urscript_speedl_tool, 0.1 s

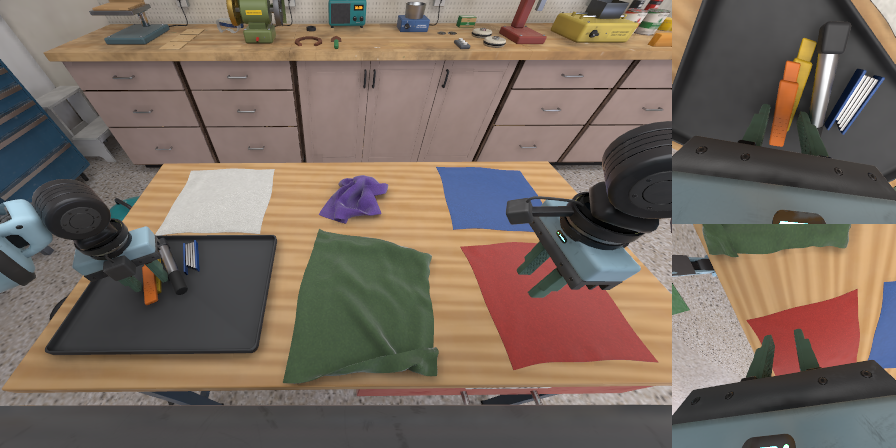R 307 359 201, 1 100 0, 1 0 100, 29. L -385 478 266, 0 100 0, 89 0 45, 39. Base. Head 0 49. Camera 1362, 0 75 66, 100 0 0

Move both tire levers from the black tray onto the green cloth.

speedl(in_tool([0.000, 0.000, 0.000, 0.00, 0.00, 0.00]), a=5) # right
rq_move(188) # right
speedl(in_tool([-0.001, 0.000, 0.010, 0.00, 0.00, 0.00]), a=5) # left
rq_move(165) # left
set_base([0.000, 0.000, 0.00])
set_head([0.00, 0.00])
